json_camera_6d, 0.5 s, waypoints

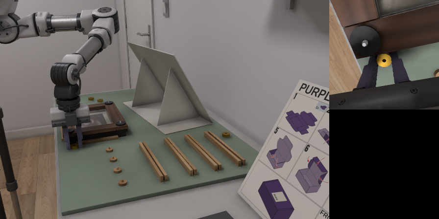R -281 109 1051, 4 95 32, 95 -13 28, 25. Base. Camera 456, -4 -95 -32
{"arm": {"position": [-0.281, 0.109, 1.051], "rotation": [-0.308, -0.294, 0.905, 0.951, -0.131, 0.281], "gripper": 0.025}, "base": [0.000, 0.000, 0.000]}

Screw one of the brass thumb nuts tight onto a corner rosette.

{"arm": {"position": [-0.282, 0.080, 1.042], "rotation": [-0.307, -0.294, 0.905, 0.951, -0.128, 0.282], "gripper": 0.000}, "base": [0.000, 0.000, 0.000]}
